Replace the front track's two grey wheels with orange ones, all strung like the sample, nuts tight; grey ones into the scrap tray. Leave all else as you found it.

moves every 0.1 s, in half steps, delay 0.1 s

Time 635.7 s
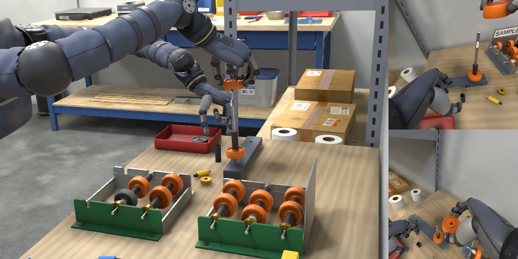C520 R520573529506592539599498488042t514516625i524572626m506573625r490542556l478541551e434547460 L511615560495589455401501511027t515482625i515424626m506456574r490460566l479461560e444567652

R495512537495500496500
R497518521
R499518508
R499516502
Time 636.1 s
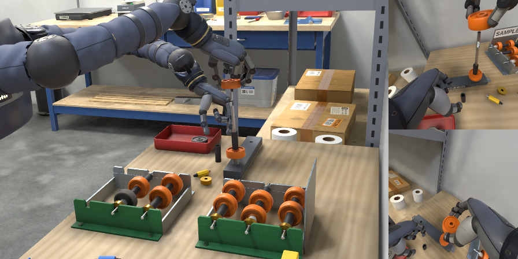C520 R520576538509593535599495488042t514516625i524572626m506573625r490542556l478541551e436547465 L511615560495589454401501511027t515482625i515424626m506456574r490460566l479461560e444567652

R501514498
R501514498
hold
hold
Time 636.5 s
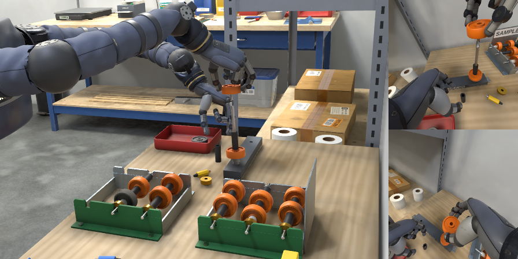C520 R520579538509593536599495488042t514516625i524572626m506573625r490542556l478541551e436549464 L511615560495589454401501512027t515482625i515424626m506456574r490460566l479461560e444567652

hold
R501516498503500499500
R502538495505500498500
R503560493
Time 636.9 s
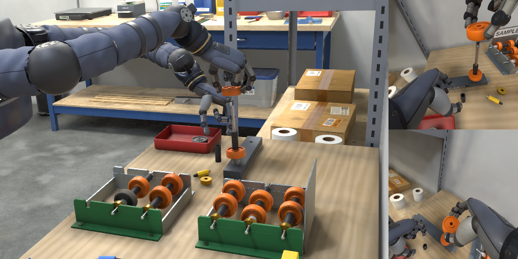C520 R520581538509593536599495488042t514516625i524572626m506573625r490542556l478541551e436550464 L511615560495589454401501511027t515482625i515424626m506456574r490460566l479461560e444567652

R503572493
R502574496e499534493
R502566496e501528498
R502548496e499520497
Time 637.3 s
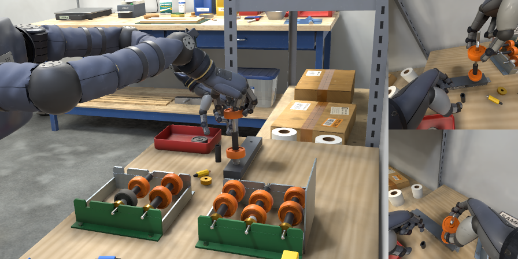C520 R521596536510592538599495488042t514516625i524572626m506573625r490542556l478541551e436558462 L511615560495589454401501512027t515482625i515424626m506456574r490460566l479461560e444567652

R500528496
R501508498
hold
hold
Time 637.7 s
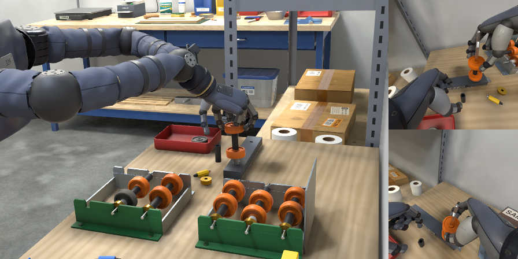C520 R521603536510592538599494488042t514516625i524572626m506573625r490542556l478541551e436561461 L511615560495589455401501511027t515482625i515424626m506456574r490460566l479461560e444568652

hold
hold
R500502500t501506499i500496499m500498499 L498524484t500494500i500507500
Rt499500500i500499500m500499500 L498546471501500503500
